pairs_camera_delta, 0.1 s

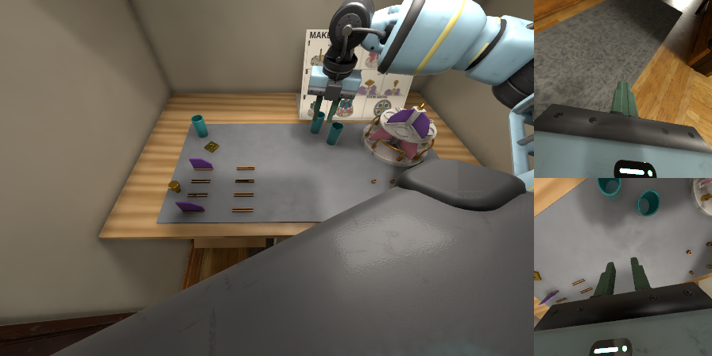R 158 -174 505, 0 55 83, 98 17 -12, 28. L -124 866 502, 35 94 6, -91 35 -23, 0. Base. Head -25 56. Camera 1289, 0 -56 -83

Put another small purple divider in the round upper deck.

R: position x=-67 y=+15 z=-1 rotation rx=+0.0 ry=-10.4 rz=-15.3 | L: position x=+0 y=+0 z=+0 grip=+1 | base forward=+0 left=+0 turn_left=+0.0
